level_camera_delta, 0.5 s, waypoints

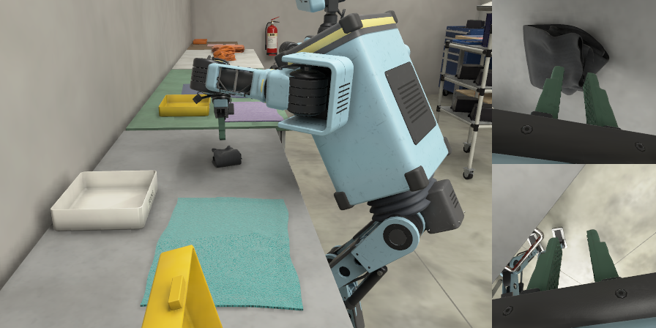R 167 396 1805, -1 100 0, 55 1 83, 30. L -85 451 1544, 4 92 -40, -2 40 92, 24. Base. Camera 1330, 0 34 94, 100 1 0

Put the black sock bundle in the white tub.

R500500500 L504499470516561489500 B500500500
